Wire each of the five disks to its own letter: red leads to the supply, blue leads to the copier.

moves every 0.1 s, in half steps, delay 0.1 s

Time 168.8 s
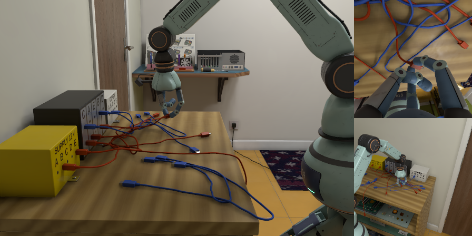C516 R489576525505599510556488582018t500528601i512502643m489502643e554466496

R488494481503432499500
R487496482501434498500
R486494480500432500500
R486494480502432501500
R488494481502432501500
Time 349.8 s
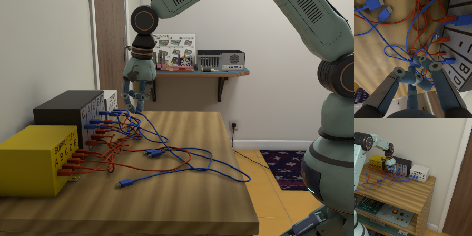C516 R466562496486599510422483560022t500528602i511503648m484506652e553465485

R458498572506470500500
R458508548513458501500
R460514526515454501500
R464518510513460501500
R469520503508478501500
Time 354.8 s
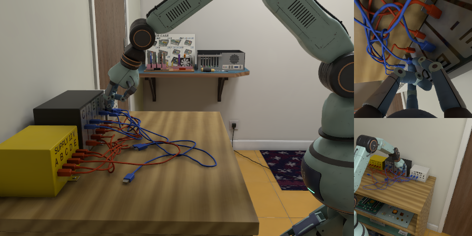C516 R445565513456587523411454505018t500528602i509502647m487503651e548470489

R497494501
R499498502
R500506500
R500502500
R499494502
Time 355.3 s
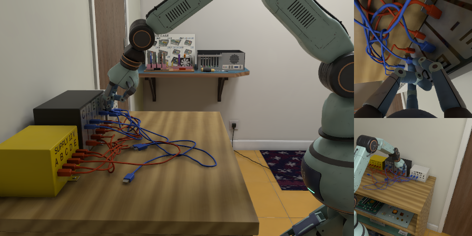C516 R445566512456587523411454505018t500528602i509502647m487503651e547470489

R499500502
R498508499
R498506499
R497498501
R499496502
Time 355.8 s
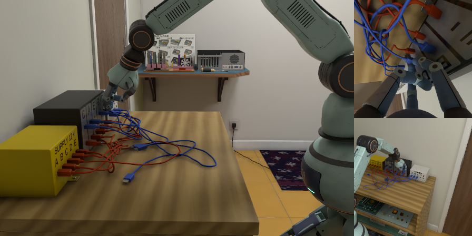C516 R444566512456587523411454505018t500528603i509502647m487503651e547470489

hold
hold
hold
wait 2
R501500498
hold
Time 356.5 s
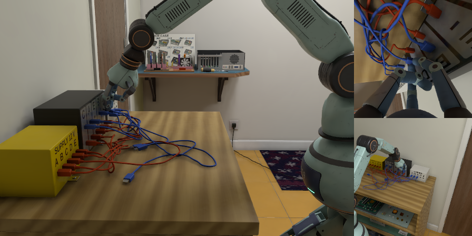C516 R444565513456587523411454505018t500528602i509502647m487503651e547470489

R503502499
hold
R500500500
hold
R502498501
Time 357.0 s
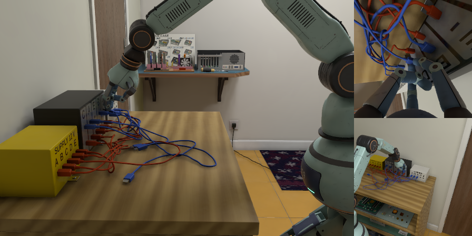C516 R444566512456587523411454505018t500528602i508504648m487504651e547470489

R515492499
R530486501498504499500
R539488504495518496500
R541500509490534492500
R544512515485548488500
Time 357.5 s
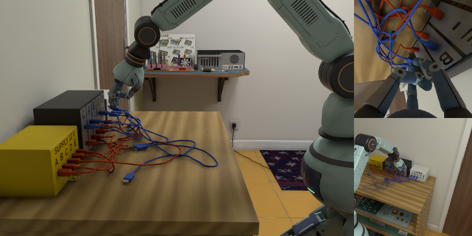C516 R450563513459588524411455511018t500528602i508504648m487504651e551467488

R549518519482560487500
R550520519479564488500
R548522520478564490500
R545524522479562492500
R546524520481556495500
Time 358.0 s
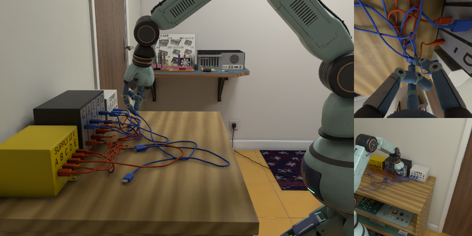C516 R464568518482595523428471563018t500528602i508504648m487504651e550468490

R556526521485538499500
R563532526494520500500
R568540528498508499500
R564546524
R539542515
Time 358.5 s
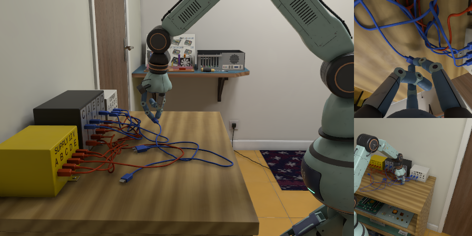C516 R480577524490598517450480584018t500528602i508504648m487503651e554465494

R516538504
R503524499
hold
Rt500500498i489498494m508499497
Ri488497495m507498498
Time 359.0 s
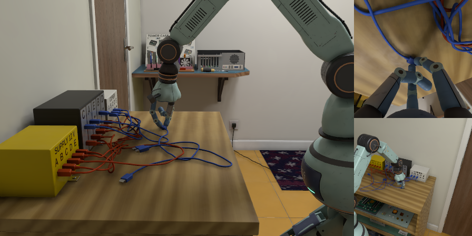C516 R485584526490598518450479584019t500528602i510505649m488504650e553466495

Ri507504500m496503500
Ri508505500m492505500
Ri508505499
Rt500500501i509505500m489506501
Ri503501500m495503500
Rt500500502i500501500m500501499
